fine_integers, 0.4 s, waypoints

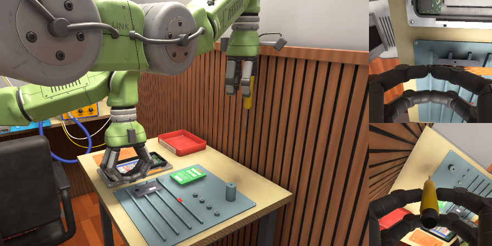R 627 -86 1061, 0 0 -100, -89 -46 0, 11, tips 18 -14 131, 18 13 131, -18 6 130, -18 -6 130. L 383 45 865, -9 -17 -98, 99 -14 -6, 2, tips 18 8 130, 18 -11 131, -18 -5 130, -18 6 130. Base. Camera 116 -478 1218, 61 72 -34, 76 -65 0
62658,-8607,106137,26808,-16318,-11,1100,1816,-1419,13055,1842,1281,13097,-1842,599,12972,-1842,-561,12967,38334,4482,86490,23034,20153,-2711,231,1795,765,13049,1842,-1066,13063,-1842,-546,13012,-1842,597,13008,0,0,0

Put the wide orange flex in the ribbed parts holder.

62683,-8657,106129,26823,-16365,-98,0,1864,-594,12530,2142,-208,12199,-1842,-535,12221,-1842,575,12223,37387,-1643,85749,23211,20164,-2472,0,1854,-586,12102,1842,1034,11557,-1842,1554,11508,-1842,-1503,11503,64,-3,7
